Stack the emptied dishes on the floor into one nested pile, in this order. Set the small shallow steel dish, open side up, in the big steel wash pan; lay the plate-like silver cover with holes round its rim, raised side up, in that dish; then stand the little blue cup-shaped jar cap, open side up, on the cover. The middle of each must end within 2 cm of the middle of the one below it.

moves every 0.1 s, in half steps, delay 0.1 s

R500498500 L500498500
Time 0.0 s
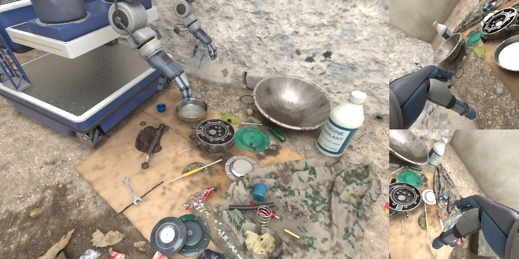C543 R483587387500600500587500451081t513490603i518589604m503590605r489590602e461460411 L508612502500600500413500549081t513510603i518411604m503411605r489410602e512489521

R500504500 L500504500
R500518500e502520499 L500518500e500520500
R498536501e502538499 L500536500e500538500
R497546500e502548499 L500546500e500548500
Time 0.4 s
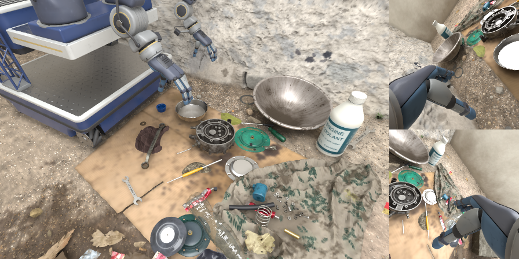C543 R483590387500600500587500451081t513490603i518589604m503590605r489590602e462462411 L508615502500600500413500549081t513510603i518411604m503411605r489410602e512490521

R499544498e502548499 L500544500e502548499
R500538500e498540501 L498538501e500540500
R500524500e494526502 L498524501e497526500
hold
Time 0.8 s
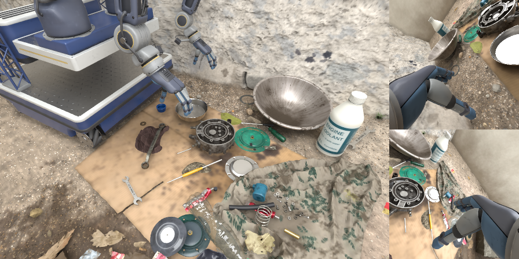C543 R483599387500600500587500451081t513490603i518589604m503590605r489590602e462472411 L508624502500600500413500549081t513510603i518411604m503411605r489410602e512500521

hold
hold
hold
hold
L492506486496514498500t500490501i500510501m500511500r500511500
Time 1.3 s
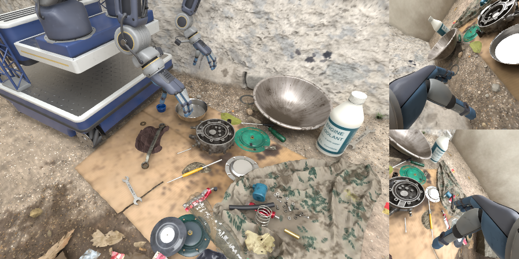C543 R483599387500600500587500451081t513490603i518589604m503590605r489590602e461473411 L508625502500600500413500549081t513510603i518411604m503411605r489410602e512501521

L484512475494530495500t500489501i500512501m500512500r500512500
L480516470491536494500t500486501i500513500m500512500r500511500
L480516470492536496500t500489500i500511500m500512500r500512500
L478516471492536496500t500498500i500501500m500501500r500507500
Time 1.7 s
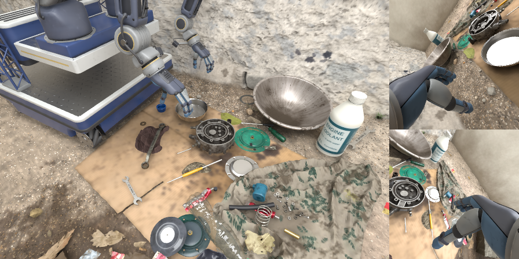C543 R483599387500600500587500451081t513490603i518589604m503590605r489590602e461473411 L505627498502600496422504563064t513499605i518423605m503422605r489421602e513505522

L480514470491536494500t500488500i500506500m500504500r500507500
L480516470491536494500t500496500m500505500
L480516470492536496500i500504500m500505500r500503500
L480516470492536496500t500496500i500503500m500502500
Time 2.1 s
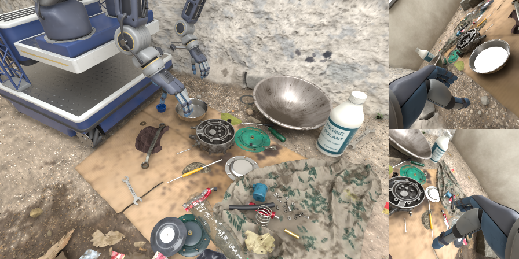C543 R483599387500600500587500451081t513490603i518589604m503590605r489590602e461473411 L501630491504599489442511581047t513489605i518431605m503429605r490431602e514511521

L481514472491536494500t501480496i500511499m500505499
L481516472491536494500t500494499i500504499m500503499
L481516472492536496500t500506500i500497500m500501500
L484516472492536496500
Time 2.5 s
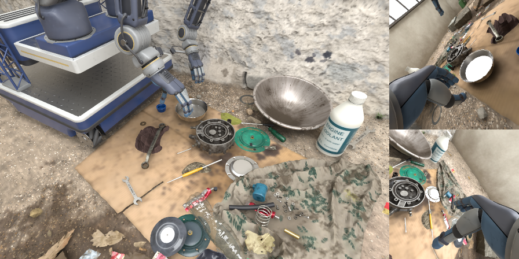C543 R483599387500600500587500451081t513490603i518589604m503590605r489590602e461473411 L497634485503598482466518592028t513477603i518439605m504434605r490432602e515517518

L486514475492534493500
L486518475494532495500m500499500
L485522474493528498500t500501500
L490536473496516498500
